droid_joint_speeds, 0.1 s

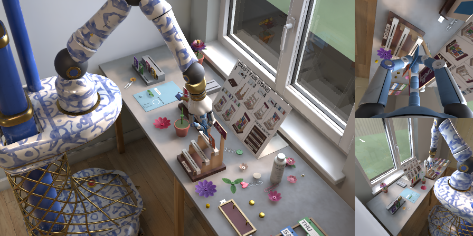R joints 10 39 -32 114 47 28 -73, 441 -266 177, 16 -8 -98, 99 -3 17, 4, tips 0 -12 147, 9 5 146, -5 5 145. Torso joints 501. Base. Camera -213 -1244 1320, 35 64 -69, 88 -48 0

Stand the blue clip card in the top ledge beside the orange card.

[0.08, -0.01, 0.04, -0.01, 0.07, 0.04, 0.00, 1.00, 0.000, 0.000, 0.000, 0.000, 0.000, 0.000, 0.000, 0.000, 0.000, 0.000, 0.000, 0.000, 0.00]
